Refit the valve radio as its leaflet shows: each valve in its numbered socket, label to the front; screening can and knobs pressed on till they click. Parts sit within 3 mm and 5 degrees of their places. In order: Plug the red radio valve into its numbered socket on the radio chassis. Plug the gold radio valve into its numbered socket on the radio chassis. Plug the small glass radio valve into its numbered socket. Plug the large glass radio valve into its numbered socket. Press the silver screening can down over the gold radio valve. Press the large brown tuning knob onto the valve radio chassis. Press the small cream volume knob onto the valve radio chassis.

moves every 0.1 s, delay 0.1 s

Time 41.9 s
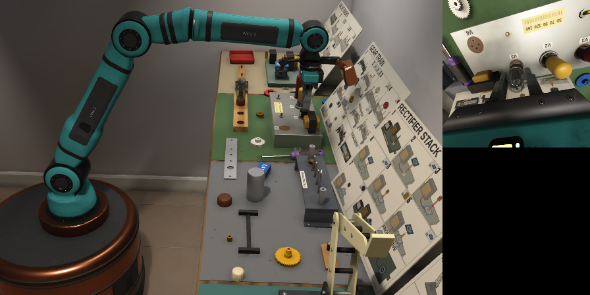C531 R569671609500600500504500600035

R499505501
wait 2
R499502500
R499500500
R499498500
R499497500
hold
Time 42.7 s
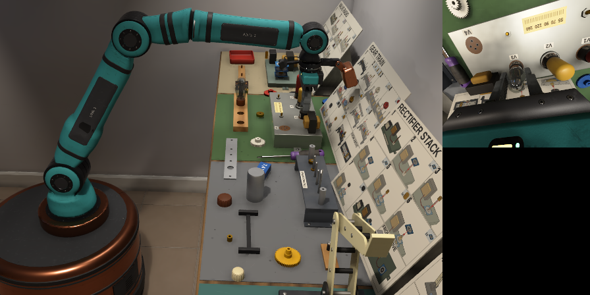C531 R568671609499600500504500600035

hold
R499498500500500499522
hold
hold
R499499501
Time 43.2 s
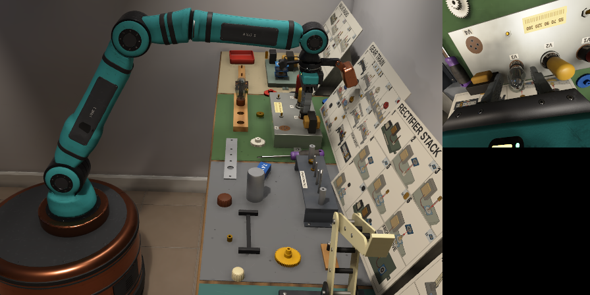C531 R569671609500600500504500600057

hold
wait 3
R499492501
R498483501500501500500
R496467502500504500500
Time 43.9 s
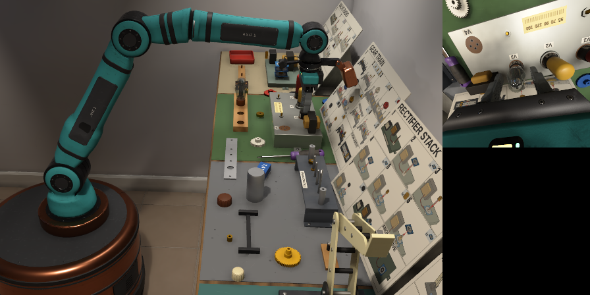C531 R569670609500600500504500600057

R491455506500506500500
R477455517500510500500
R461464530500512500503
R447476540500514500500
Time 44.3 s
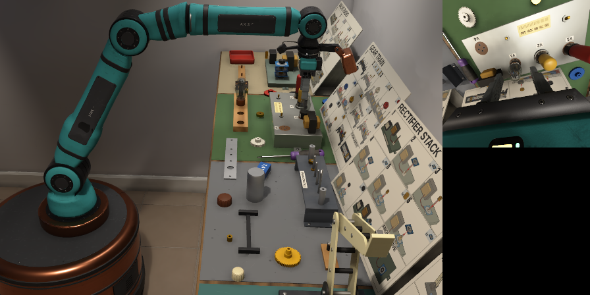C531 R563657613500600500513500599058

R441484545500514500504
R439488546500515500500
R439490546500515500500
R439490546500515500500
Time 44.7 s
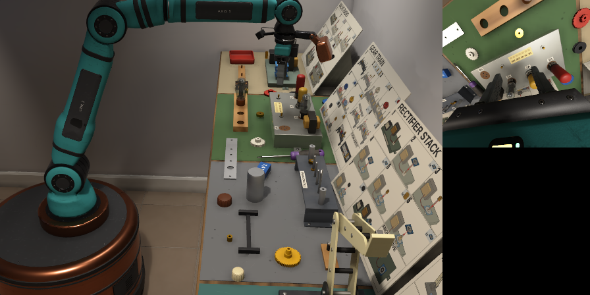C531 R545653628500600500529500596062

R439491546500514500503
R440491546500514501500
R442494544501514501500
R453505535501512500500
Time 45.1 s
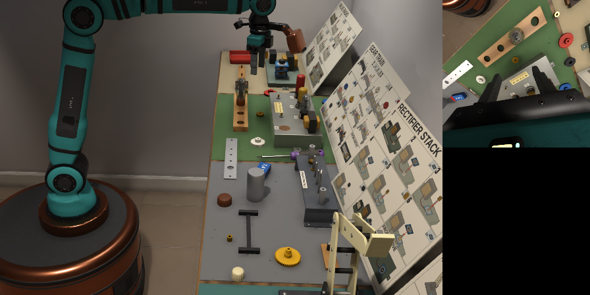C531 R526651642500600499544500590065

R467516524501510500500
R482522513500507500500
R492520506
R497512502
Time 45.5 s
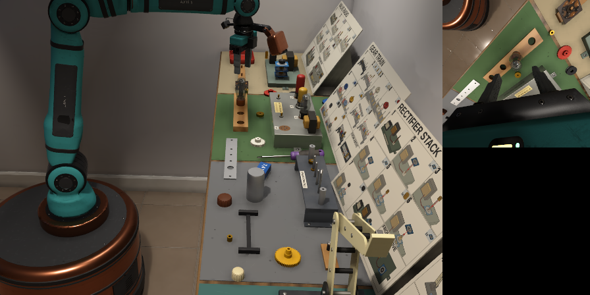C531 R518656648500600500553500585065

hold
hold
hold
R499505500
R499513500
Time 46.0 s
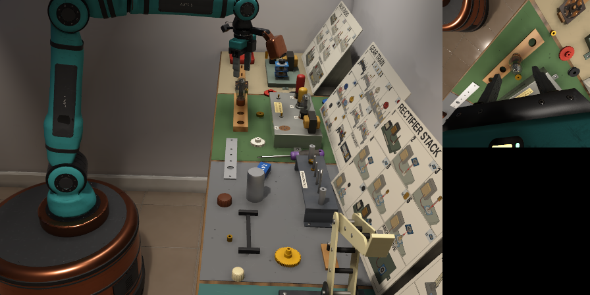C531 R517658649500600500553500585065

R499527500
R499538501
R499542501
R499540500
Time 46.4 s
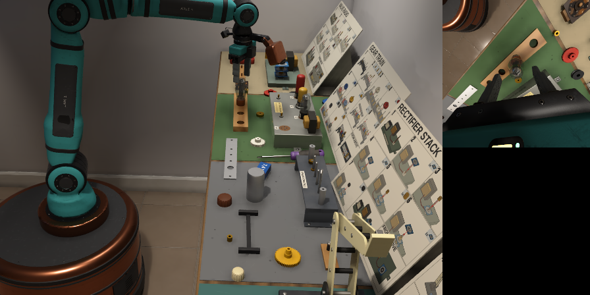C531 R517667649500600500553500585065

R499530500
R498520500500501500460
R498510500500501500460
R499504500500500500460
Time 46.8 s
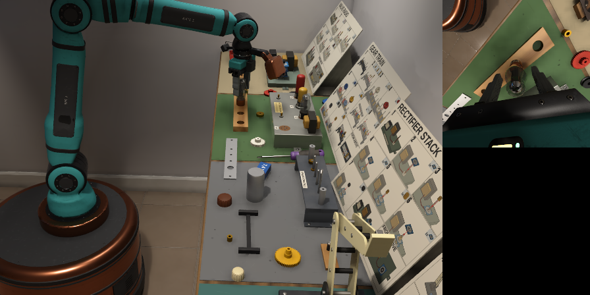C531 R517677649500600500553500585043

R499502500500500500490
R499502500500500500490
R499502500500500500490
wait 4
R499496500500499500500
R500488499500498500500
R502474494500496500500
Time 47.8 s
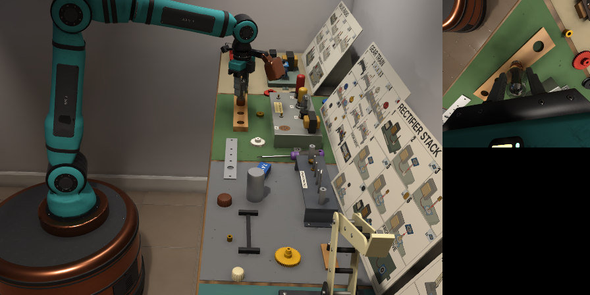C531 R517677649500600500553500585042

R506460486500494500500
R515457471500490500500
R524462457500488500500
R531471445500487500500
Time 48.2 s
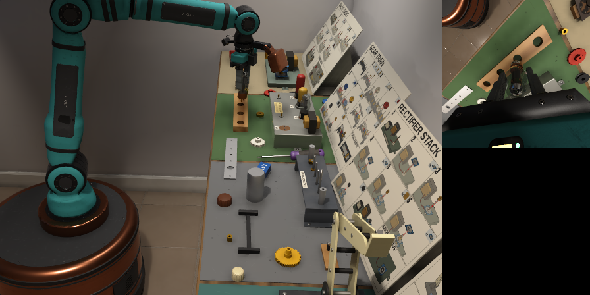C531 R520666644500600500546500589042

R533477439500487500500
R534481437500486500500
R534483437500486499500
R535485437500486499500
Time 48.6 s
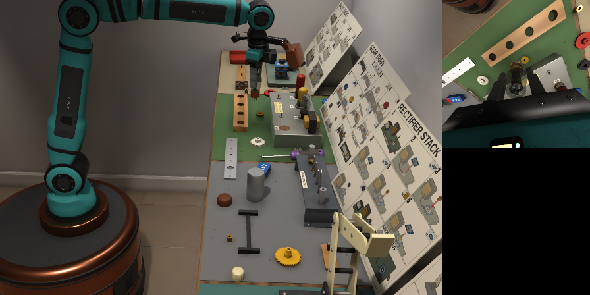C531 R531658624499600501532500595042

R535486437499486499500
R534489438499486500500
R533493440499486500500
R528501448500488500500
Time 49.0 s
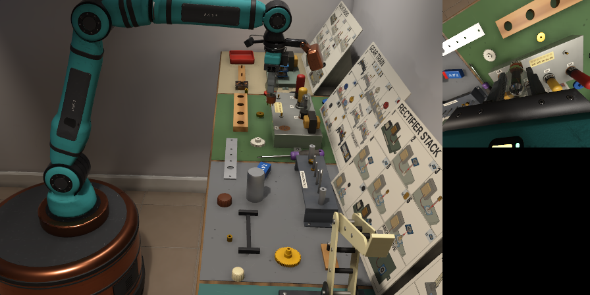C531 R544654602500600500515500599042

R522509458500489500500
R514514473500492499500
R507514487499495499500
R501509495
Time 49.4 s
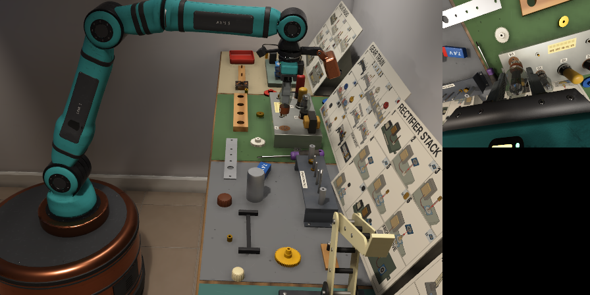C531 R550658591500600501505499600042

R499504500
hold
hold
hold
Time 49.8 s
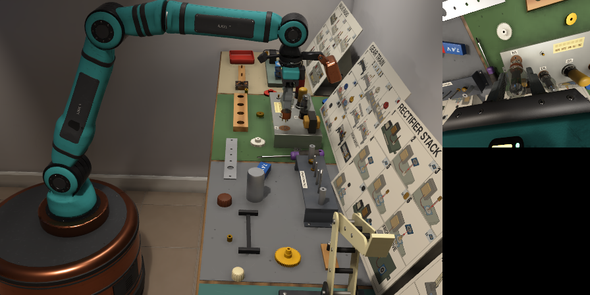C531 R550660590500600500504500600042

hold
R498502500
R498507500
R498512500500499500500
R498515500
R499513501
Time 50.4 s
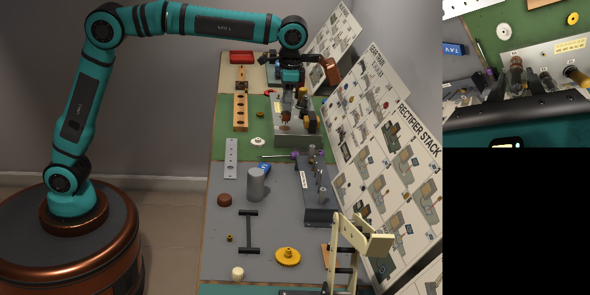C531 R550663590500600500504500600042

R499511501
R499508501
R498506500
hold
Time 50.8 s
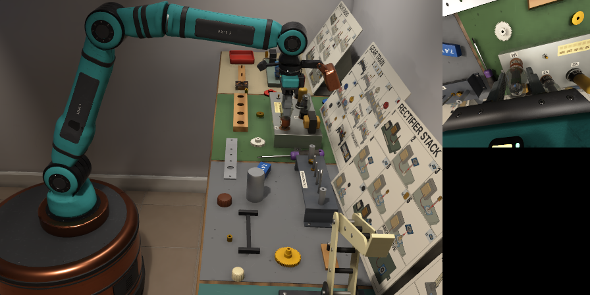C531 R550667590500600500503500600042

hold
hold
hold
R499501501
R499504501
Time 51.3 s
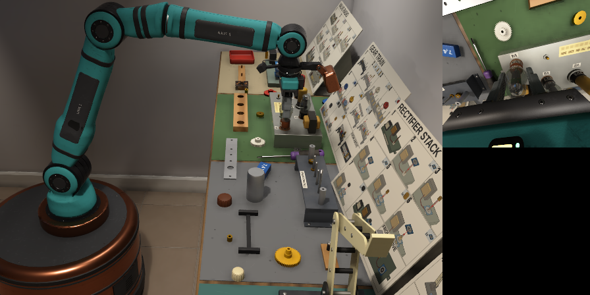C531 R550668590500600500503500600042

R499507501
R499507501
R499505500
hold
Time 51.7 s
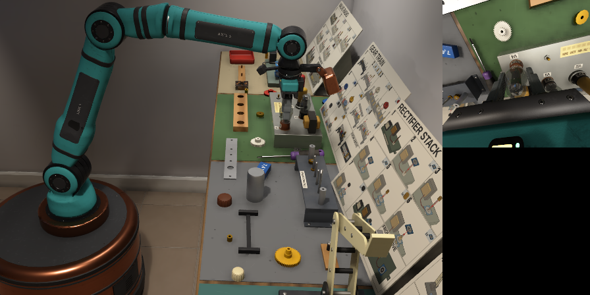C531 R550669590500600500503500600042

hold
R499502500
R499500500
R499499501
R498497501
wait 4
R499498500500500500522
hold
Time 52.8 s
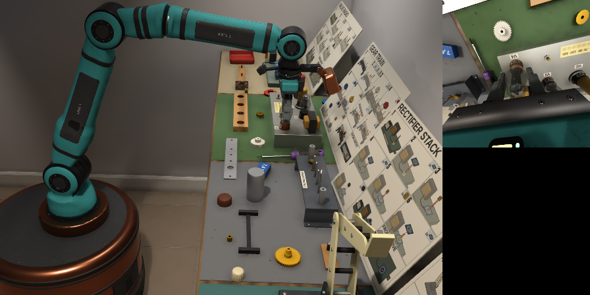C531 R550669590500600500503500600049

R499499500
hold
hold
hold
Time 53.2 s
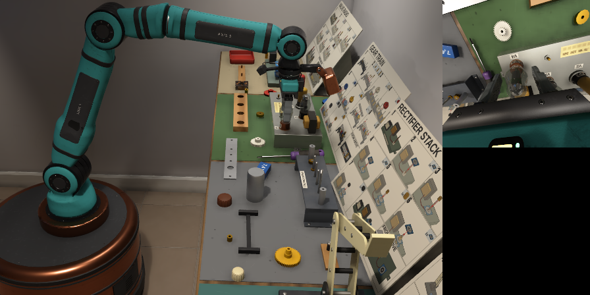C531 R550669590500600500503500600064

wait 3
R498492501500499500500
R498484501500498500500
R499469501500495500500
R498456499500491500500
R496447492500487500500
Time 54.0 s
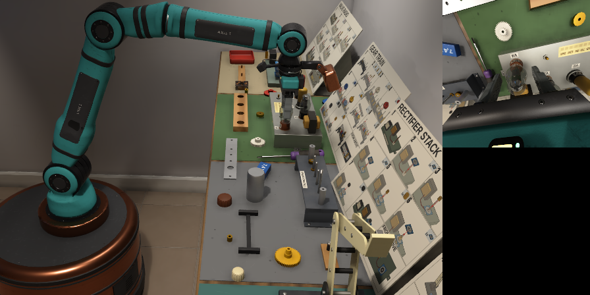C531 R550664590500600500500500600064

R492447483500483500500
R487461467500480500500
R482479454500477500503
R478495443500476500500
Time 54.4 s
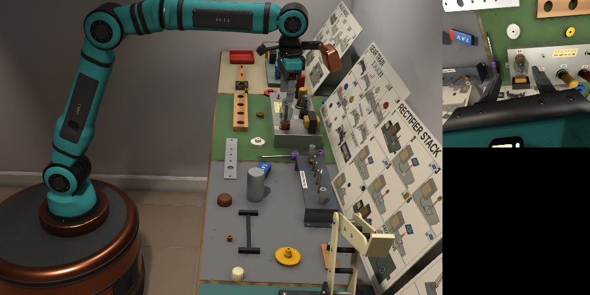C531 R548649584500600500481500598064

R475503438500476500500
R475506437500476500500
R475506436500476500500
R475507436500476500500
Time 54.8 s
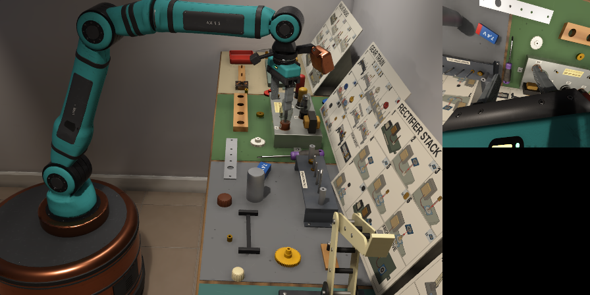C531 R540650562500600500452500588067

R475507436499476500500
R475507436499476500500
R475507436499476500503
R475507436500476500500
